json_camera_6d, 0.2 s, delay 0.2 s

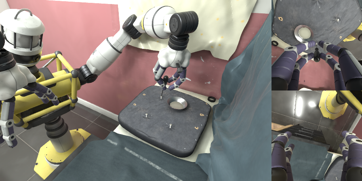R -444 115 627, 0 82 58, 24 -56 79, 202, tips 29 -117 235, 29 116 235, -29 116 235, -29 -116 235. L 176 -42 839, -4 67 74, -100 1 -6, 11, tips 29 19 235, 29 -18 235, -29 -22 235, -29 24 235. Camera 672, 0 -82 -58
{"right": {"position": [-0.444, 0.115, 0.627], "rotation": [-0.970, -0.138, 0.198, 0.241, -0.561, 0.792], "gripper": 0.202, "thumb": [0.029, -0.117, 0.235], "index": [0.029, 0.116, 0.235], "middle": [-0.029, 0.116, 0.235], "ring": [-0.029, -0.116, 0.235]}, "left": {"position": [0.176, -0.042, 0.839], "rotation": [0.046, 0.743, -0.667, -0.998, 0.008, -0.061], "gripper": 0.011, "thumb": [0.029, 0.019, 0.235], "index": [0.029, -0.018, 0.235], "middle": [-0.029, -0.022, 0.235], "ring": [-0.029, 0.024, 0.235]}}

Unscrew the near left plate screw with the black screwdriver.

{"right": {"position": [-0.444, 0.115, 0.627], "rotation": [-0.970, -0.138, 0.199, 0.242, -0.562, 0.791], "gripper": 0.202, "thumb": [0.029, -0.117, 0.235], "index": [0.029, 0.116, 0.235], "middle": [-0.029, 0.116, 0.235], "ring": [-0.029, -0.116, 0.235]}, "left": {"position": [0.197, -0.047, 0.848], "rotation": [0.764, 0.486, -0.425, -0.646, 0.565, -0.514], "gripper": 0.012, "thumb": [0.029, 0.019, 0.234], "index": [0.029, -0.018, 0.235], "middle": [-0.029, 0.026, 0.209], "ring": [-0.029, -0.026, 0.209]}}
